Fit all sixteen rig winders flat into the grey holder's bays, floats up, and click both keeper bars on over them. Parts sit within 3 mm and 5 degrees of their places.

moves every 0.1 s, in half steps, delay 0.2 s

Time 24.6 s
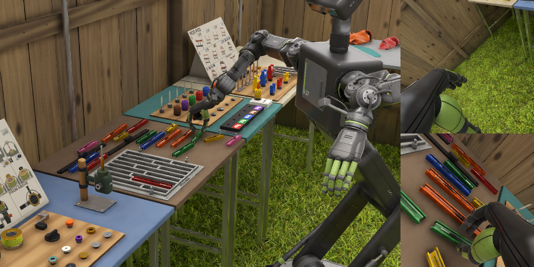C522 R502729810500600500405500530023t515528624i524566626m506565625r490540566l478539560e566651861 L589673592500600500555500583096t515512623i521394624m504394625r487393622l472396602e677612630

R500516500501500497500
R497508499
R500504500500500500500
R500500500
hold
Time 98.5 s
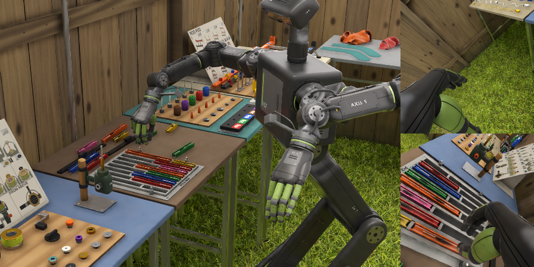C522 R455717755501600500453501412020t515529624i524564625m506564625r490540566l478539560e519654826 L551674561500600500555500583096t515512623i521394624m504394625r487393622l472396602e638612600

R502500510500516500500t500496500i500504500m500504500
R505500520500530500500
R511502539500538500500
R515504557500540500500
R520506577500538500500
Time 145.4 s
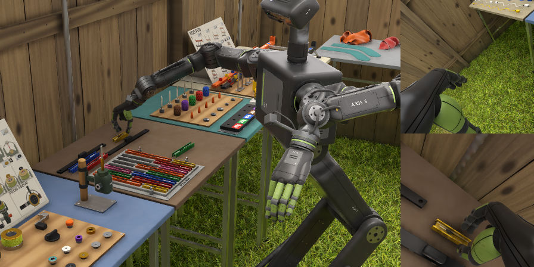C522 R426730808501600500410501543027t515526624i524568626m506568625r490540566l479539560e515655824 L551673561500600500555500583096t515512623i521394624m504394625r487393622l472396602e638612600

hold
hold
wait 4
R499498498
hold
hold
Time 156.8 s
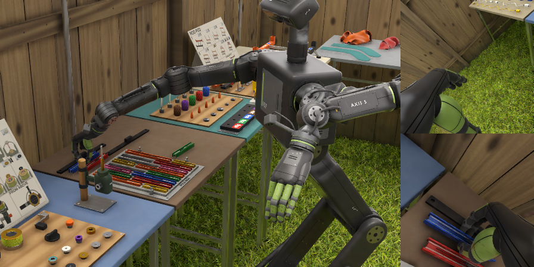C522 R397733744501600501409501542014t515531624i523560625m506561625r490540565l479539558e483665774 L550674561500600500555500583096t515512623i521394624m504394625r487393622l472396602e638612600

R501450502500496500500r500500497l501501498
R507448501500484500500r500500497l500500498
R513458500502470499500
R523470502502464499500r500501497l500500498
R531480501500462500500
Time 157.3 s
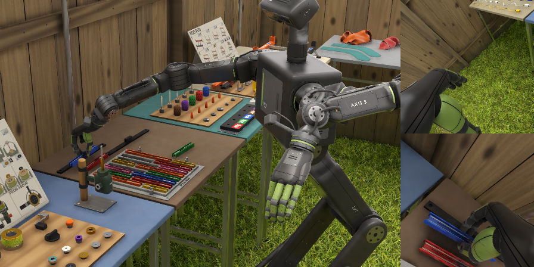C522 R398725744501600501407500538014t515532624i523560625m506561625r490540560l479540554e483662778 L551674561500600500555500583096t515512623i521394624m504394625r487393622l472396602e638612600

R541488503500462500500e521486559
R549494501503462501500r499501499l500501499
R553498500502464499500
R555500501502464499500
R554498502500462500500t501511497r500501499l500501499
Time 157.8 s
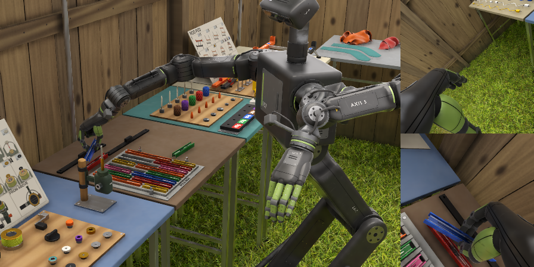C522 R407721744500600503400500503014t515532624i523560625m506561625r490541557l479540552e488658793 L550674561500600500555500583096t515512623i521394624m504394625r487393622l472396602e638612600

R554498502500462500500
R552498502502462499500
R554498502502462499500
R553498500500464500500
R553500500500464500500
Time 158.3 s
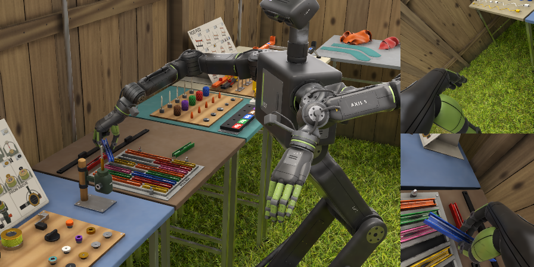C522 R421721744499600505405500469014t515532624i523560625m506561625r490542556l478541551e495657805 L551674561500600500555500583096t515512623i521394624m504394625r487393622l472396602e638612600

R554500502501462502500
R551498501501462502500
R551498501502464499500e523486525
R551498501502464499500e522486523
R545498501501462502500e520492519
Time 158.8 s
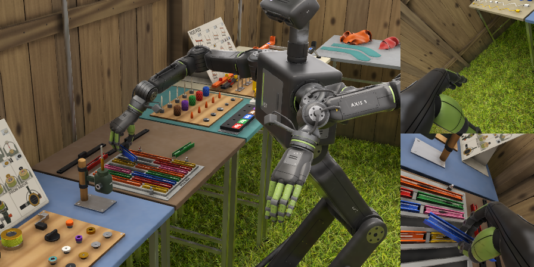C522 R435721743496600505422500438014t515532624i523560625m506561625r490542556l478541551e503656814 L551674561500600500555500583096t515512623i521394624m504394625r487393622l472396602e638612600

R536500501501462502500e516494515
R524504500503464501500
R514510502502466499500
R507520501500478500500i500495499r500501500
R503524501
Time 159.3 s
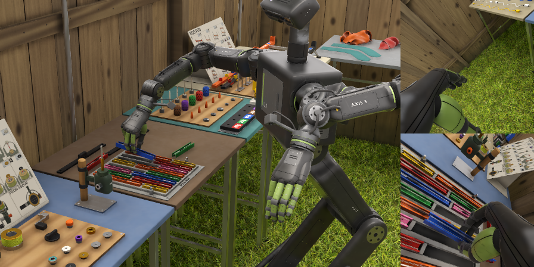C522 R446721743494600505448501415014t515532624i523560625m506561625r490542556l478541551e507653818 L551673561500600500555500583096t515512623i521394624m504394625r487393622l472396602e638612600

R500516500
hold
hold
hold
R501508502500502500500
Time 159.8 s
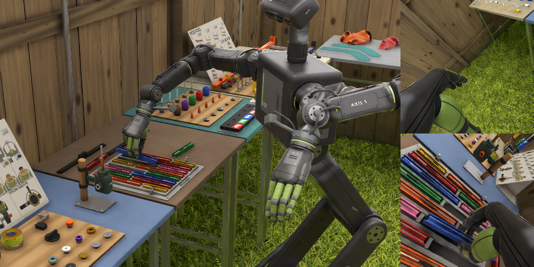C522 R447726743493600504456501410014t515532624i524560626m506561625r490543556l478541551e507655818 L551674561500600500555500583096t515512623i521394624m504394625r487393622l472396602e638612600

R501516502499504498500
R503518501499504498500
R502514499
R504510498
R505508497
R505504497
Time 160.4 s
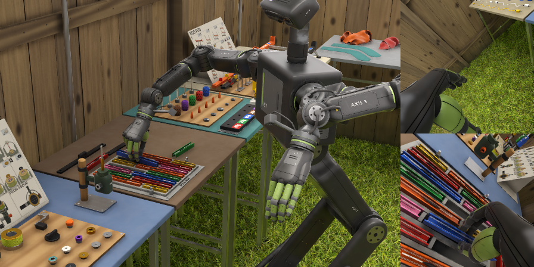C522 R447729743494600504454501411014t515532624i524560626m506561625r490543556l478541551e506656817 L551674561500600500555500583096t515512623i521394624m504394625r487393622l472396602e638612600

hold
hold
Rt501506498i500497499m500498499
Rt501500500i500499500m500499500
Rt500498500i500502500m500502500
Rt500497500i500503500m500503500
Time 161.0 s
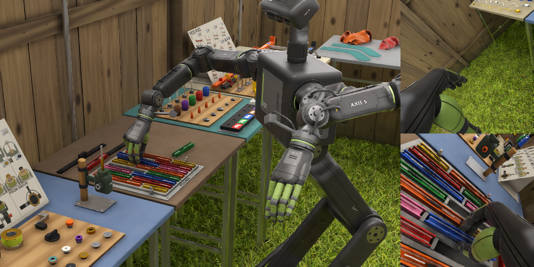C522 R448730743494600504454501411015t514532624i524560626m506561625r490543556l478541551e506656817 L551674561500600500555500583096t515512623i521394624m504394625r487393622l472396602e638612600

hold
Rt500499500m500501500
R501488502t500501500i500503500r500499501l500499501
R501468502
R498458501500508500500i500501500r500499504l501498502
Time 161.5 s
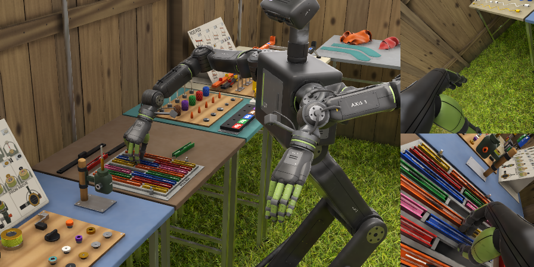C522 R448730743494600504454501411020t514529624i524563626m506564625r490543556l478541551e506656817 L551674561500600500555500583096t515512623i521394624m504394625r487393622l472396602e638612600

R492462502500522500500t501500500i499500500l501499505
R485476500499532498500i499499500
R476490500497536499500r500498504l500500503
R466496498497536499500r500498504l500500502
R458500500499538498500l500500502
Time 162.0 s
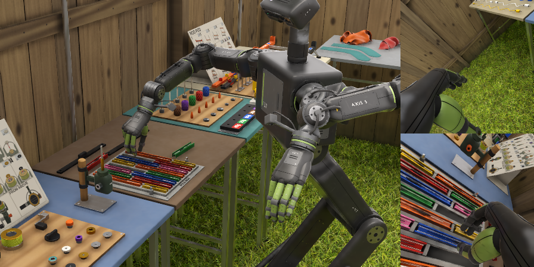C522 R446722743496600504439501420020t515529624i524565626m506564625r490542561l479539556e507654818 L551674561500600500555500583096t515512623i521394624m504394625r487393622l472396602e638612600

R453500500499538498500r500500502
R454498501500536500500r500500502l500500502e476500476
R453498502498536501500
R452498500498536501500
R454500501499536498500
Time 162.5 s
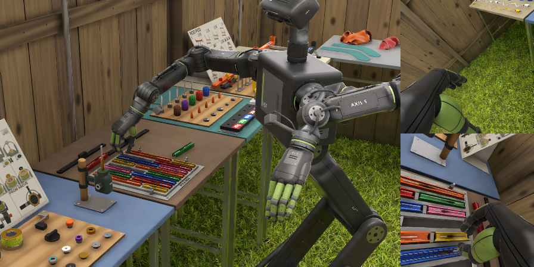C522 R434722743498600505416501446020t515529624i523564626m506564625r490540565l478539559e502655813 L551673561500600500555500584096t515512623i521394624m504394625r487393622l472396602e638612600

R453498500497536499500
R454500501498536501500
R454500501500536500500
R452498500500536500500
R452496500498536501500
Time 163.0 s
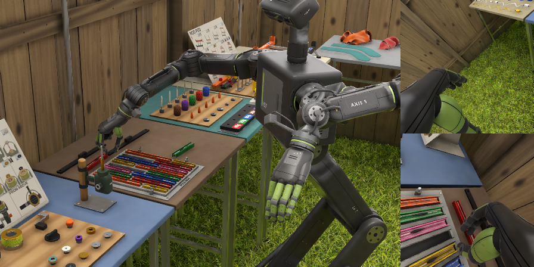C522 R421723743500600503403501477020t515529624i523564626m506564625r490540566l478539559e496658805 L551674561500600500555500583096t515512623i521394624m504394625r487393622l472396602e638612600

R457498502498536501500
R466498503498536501500
R474502501498536501500e480500463
R483510501498536501500
R492516502500536500500
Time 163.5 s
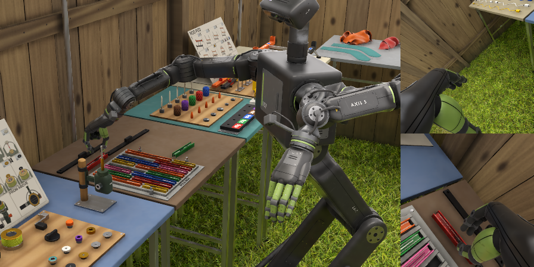C522 R410723743501600502401501512020t515529624i523564626m506564625r490540566l478539559e489660794 L550674561500600500555500583096t515512623i521394624m504394625r487393622l472396602e638612600

R498522501500536500500
R501518502498528501500
hold
R503500501
hold
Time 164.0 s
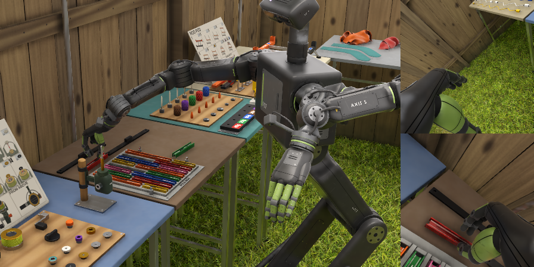C522 R408727743501600500408501540020t515529624i523564626m506564625r490540566l478539559e485662786 L550674561500600500555500583096t515512623i521394624m504394625r487393622l472396602e638612600

hold
R501498502
hold
R502498504
hold
R502498504
hold
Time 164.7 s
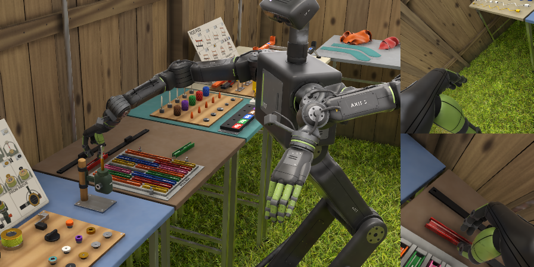C522 R408727743501600500408500540020t515529624i523564626m506564625r490540566l478539559e485663786 L550674561500600500555500583096t515512623i521394624m504394625r487393622l472396602e638612600

hold
R501514502500502500500t500496500i500504500m500504500
R498526501
R498526501
R501518502
R503510501
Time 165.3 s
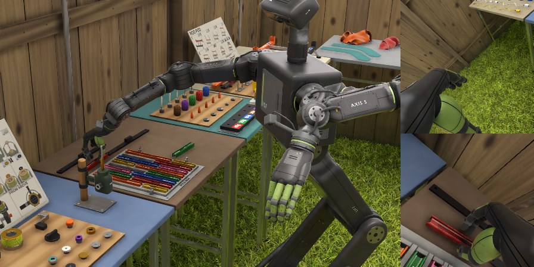C522 R408731743501600501409501541027t515526624i523568626m506568625r490540566l478539559e485664785 L551674561500600500555500583096t515512623i521394624m504394625r487393622l472396602e638612600

hold
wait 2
Rt500505500i500494500m500495500
hold
Rt500505500i500493499m500495500
Rt500504500i500493499m500495500
